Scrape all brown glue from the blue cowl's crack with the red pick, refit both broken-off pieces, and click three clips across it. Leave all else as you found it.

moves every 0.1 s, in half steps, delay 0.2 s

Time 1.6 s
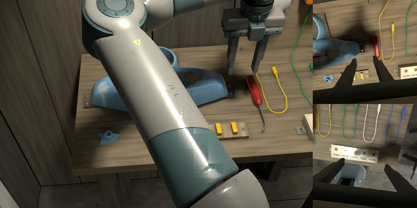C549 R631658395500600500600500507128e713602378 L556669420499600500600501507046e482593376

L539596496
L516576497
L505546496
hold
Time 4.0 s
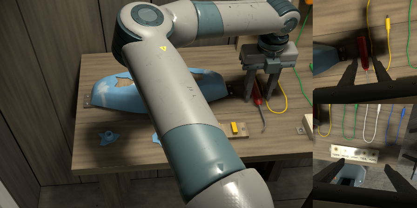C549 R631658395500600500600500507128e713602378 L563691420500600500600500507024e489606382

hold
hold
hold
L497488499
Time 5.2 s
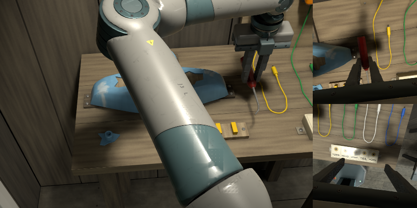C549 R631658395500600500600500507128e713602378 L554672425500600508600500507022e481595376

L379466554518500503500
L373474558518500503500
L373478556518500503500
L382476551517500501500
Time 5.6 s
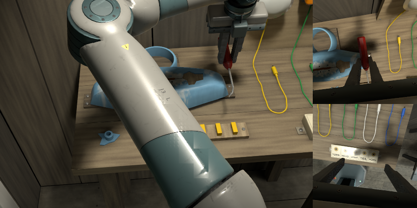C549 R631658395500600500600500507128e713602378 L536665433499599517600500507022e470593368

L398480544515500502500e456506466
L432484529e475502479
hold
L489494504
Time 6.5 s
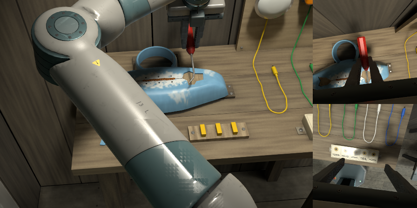C549 R631658395500600500600500507128e713602378 L517662442498597526600500507022e461594361

L503498497
hold
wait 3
L486494515515498502500
L471490534530498503500
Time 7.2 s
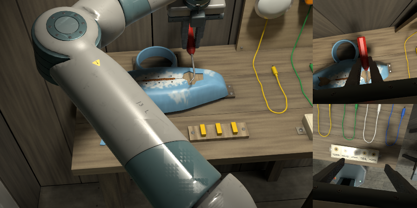C549 R631658395500600500600500507128e713602378 L517662442498597526600500507022e461594361

L458486547543498503500
L457484549543500503500
L468498533532502503500
L481510519
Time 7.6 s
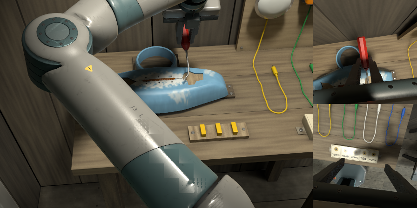C549 R630658395500600500600500507128e713602378 L511660449496589545600500508022e456596357

L474514504
L457510497
L437504492e470512470
L429504493502500499500e468508466
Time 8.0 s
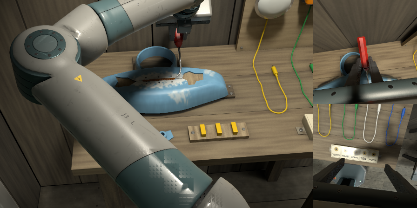C549 R631658395500600500600500507128e713602378 L507661451496587549600500508022e453599354

L424502492
L427502493
L427502493
L431502492
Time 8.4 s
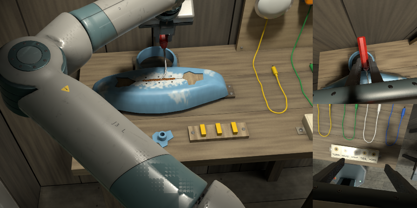C549 R631658395500600500600500507128e713602378 L496662450497587549600499508022e447600348

L446502494
hold
L506502498
L539502503
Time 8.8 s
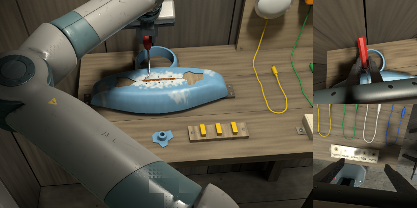C549 R630658395500600500600500507128e713602378 L487662449497587549600499508022e444602344

L562502504
L573500505e530488537
L575500504
L575500504
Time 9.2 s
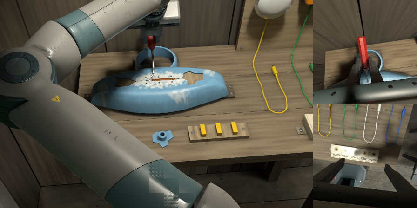C549 R630658395500600500600500507128e713602378 L494662450496587549600500507022e447601347

L575500504
L570500503
L556500504
L536498501
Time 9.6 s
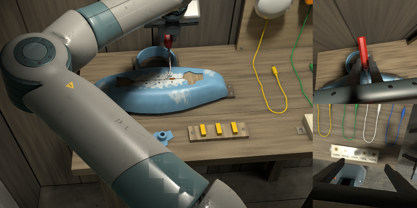C549 R630658395500600500600500507128e713602378 L505662450496587549600500507022e452599353

L519488500
L509480495500500500500
L517482480487500498500
L531492463472500498500e534478527
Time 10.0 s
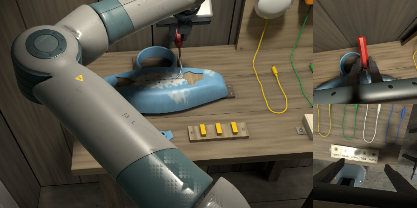C549 R631658395500600500600500507128e713602378 L510661451496587550600500508022e454598355

L542504452460500498500e545478538
L545508448457500497500e548482542
L534506460468500497500
hold
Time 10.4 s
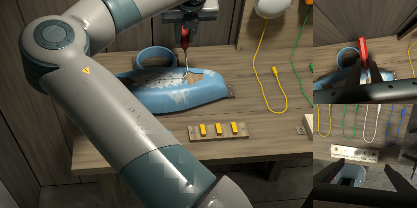C549 R631658395500600500600500507128e713602378 L515661445497594533600500508022e459595359

hold
hold
hold
hold
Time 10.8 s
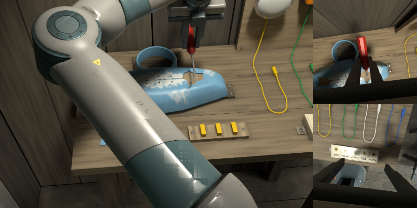C549 R631658395500600500600500507128e713602378 L517662442498597526600500508022e461594361

L529504485496500499500
L560512471492500500500
L595516454487500500500
L615514446487500500500e560490544
L626512440485500498500e569488548
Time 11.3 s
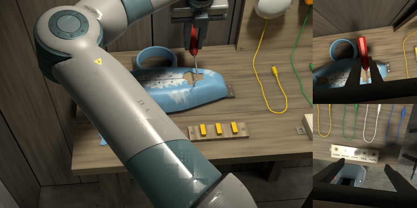C549 R630658395500600500600500507128e713602378 L522663440498597523600500508022e465594364

L628514440483500499500e576490550
L622530441482500497500e577504552
L613550444480500498500
L598578451482500497500
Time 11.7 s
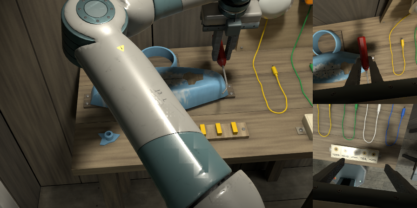C549 R631658395500600500600500507128e713602378 L542666431498599515600500508022e476592371

L583596458482500497500
L567600465484500496500
L552590471487500498500e544556533
L531568480e532538522
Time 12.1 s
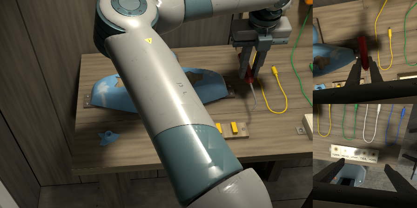C549 R631658395500600500600500507128e713602378 L559680423499600504600500508022e486599379

L515548489e519528513
L505528494
L499516498500500500524
hold
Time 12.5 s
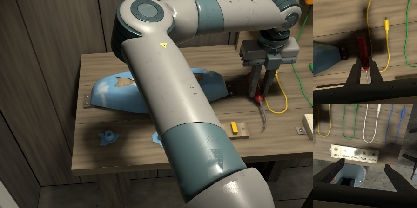C549 R631658395500600500600500507128e713602378 L563689420500600500600500508022e490604382

hold
hold
hold
hold
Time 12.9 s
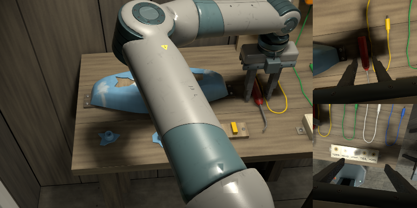C549 R631658395500600500600500507128e713602378 L563691420500600500600500508046e490605382

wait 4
L497482497
L494466495
L476442491
L455428483
L425420473500498500500
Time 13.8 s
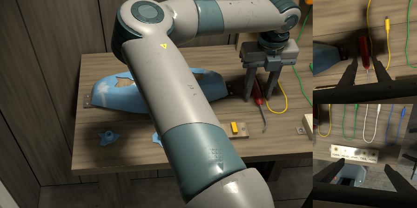C549 R631658395500600500600500507128e713602378 L562687420500600500600500508046e489603381

L404420467499496498500e416458444
L383434461
L373448455500496500500
L366470453
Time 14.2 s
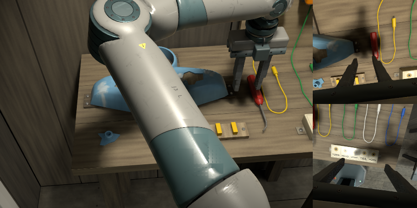C549 R631658395500600500600500507128e713602378 L546674415501600500600499509046e476596373

L364484452498496501500
L362494453498496501500e399510410
L361498451
L361504451
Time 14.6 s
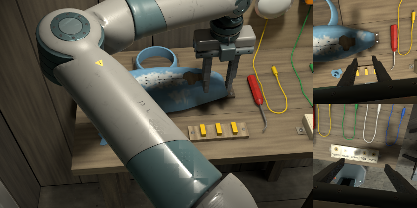C549 R631658395500600500600500507128e713602378 L527671409501600500599499511046e458597359

L361510451500496500500
L364518452
L364524452e429536398
L366532453499496503500e438534402
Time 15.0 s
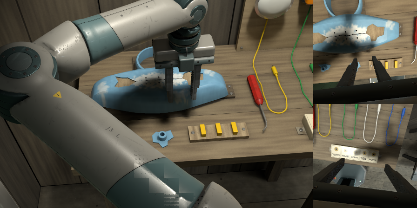C549 R631658395500600500600500507128e713602378 L504672401501600501599499513046e443601342

L367536455e445534402
L369542455499496503500e452538406
L371542456e456540405
L382542457501496502500e465536414
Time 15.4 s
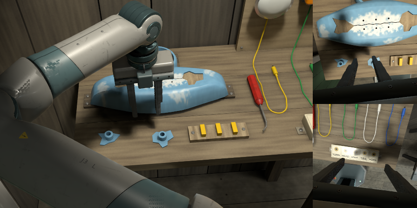C549 R630658395500600500600500507128e713602378 L483678394501600500599499515046e433607325

L396534463
L432522475
L464510486
hold
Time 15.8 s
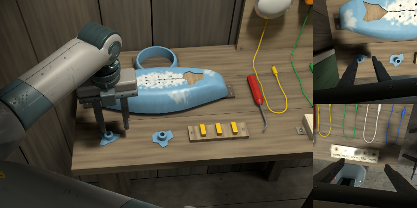C549 R630658395500600500600500507128e713602378 L465684388501600500599499516046e427612312

hold
L501498497
hold
hold
hold
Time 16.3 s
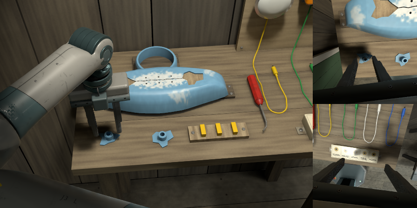C549 R630658395500600500600500507128e713602378 L464685388500600500599500516046e427613311

hold
L504498501
hold
hold
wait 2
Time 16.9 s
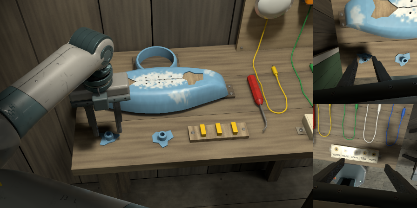C549 R630658395500600500600500507128e713602378 L464685388500600500599500516046e427612311

L503512497
L503526497
L501532497
L501528497
L501516497500500500500
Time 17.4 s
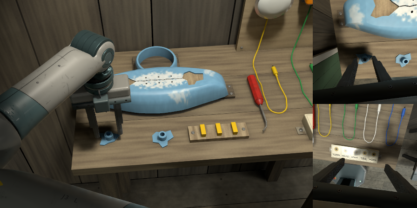C549 R630658395500600500600500507128e713602378 L464689388500600500599500516046e427613311

L501508497
hold
L502498499500500500460
L502498499500500500460
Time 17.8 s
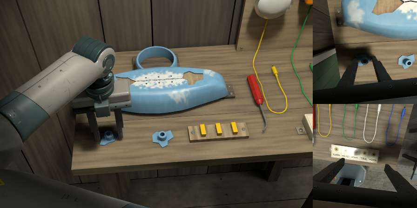C549 R630658395500600500600500507128e713602378 L464691388500600500599500516046e427614312

L502498499500500500460
hold
hold
L501498497
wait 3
L506474513500504500500
L511450530500508500500
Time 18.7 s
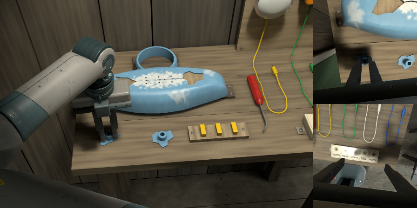C549 R630658395500600500600500507128e713602378 L464691388500600500599500516020e427614312

L516424552500514500500
L520412565500518500500
L524410576500520500500e531456574
L527416586500520500500e542450588
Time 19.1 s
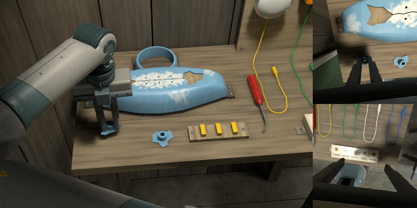C549 R630658395500600500600500507128e713602378 L466682395500600500599500510020e429611318

L530434597501520502500
L532452603501520502500
L531474599503518501500
L527490586503516501500
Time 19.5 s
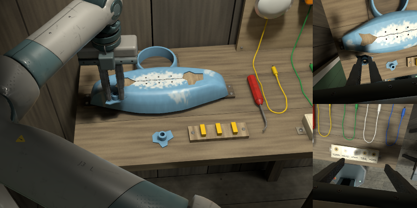C549 R630658395500600500600500507128e713602378 L471670412500600499600500498020e436604332

L520498557
hold
L505498509502502499500
hold
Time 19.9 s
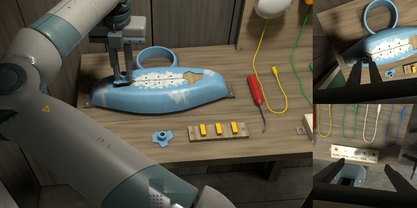C549 R630658395500600500600500507128e713602378 L473669421500600500600500492020e442602342

hold
hold
L499510498
L499520498
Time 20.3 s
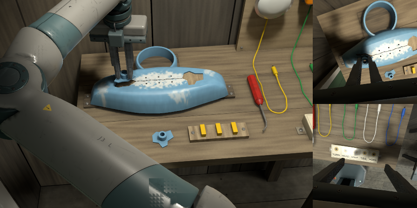C549 R630658395500600500600500507128e713602378 L474669421500600500600500492020e442602342

L499524498
L501522497
L501516497
L503512497
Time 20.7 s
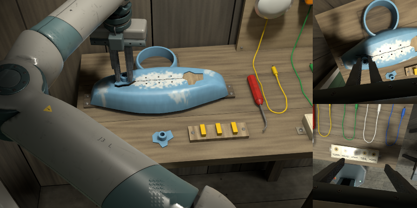C549 R630658395500600500600500507128e713602378 L473673421500600500600500492020e442604342

hold
hold
L501502497500500500524
hold
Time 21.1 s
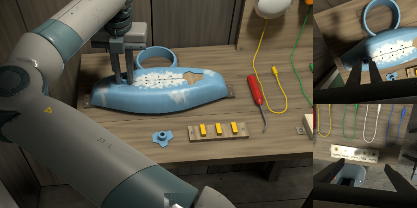C549 R630658395500600500600500507128e713602378 L473674421500600500600500492020e442605342

hold
hold
L501494497
L501480497e506486506
L505466494
